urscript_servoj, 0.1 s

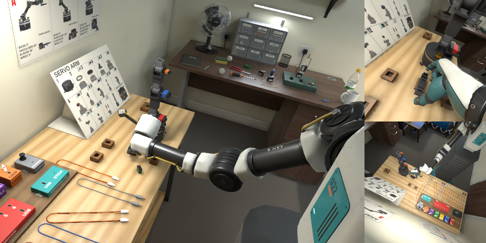R joints 33 15 51 -24 -63 97, 584 -480 51, 34 1 -94, 2 -100 0, 60, tips 15 -4 124, 15 98 125, 6 44 74, -10 40 66, -21 39 60. Torso joints 351. Base. Camera 263 329 758, 15 -82 -55, -94 -29 17
servoj([0.5833, 0.2684, 0.8962, -0.4276, -1.0938, 1.6967])
rq_move(95)
set_thumb([0.015, -0.004, 0.124])
set_index([0.015, 0.098, 0.125])
set_middle([0.006, 0.044, 0.074])
set_ring([-0.010, 0.040, 0.066])
set_little([-0.021, 0.039, 0.060])
set_torso([0.351])
set_base([0.000, 0.000, 0.0000])

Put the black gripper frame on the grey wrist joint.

servoj([0.5860, 0.2658, 0.8624, -0.4390, -1.0652, 1.7141])
rq_move(94)
set_thumb([0.015, -0.005, 0.124])
set_base([0.000, 0.000, -0.0003])
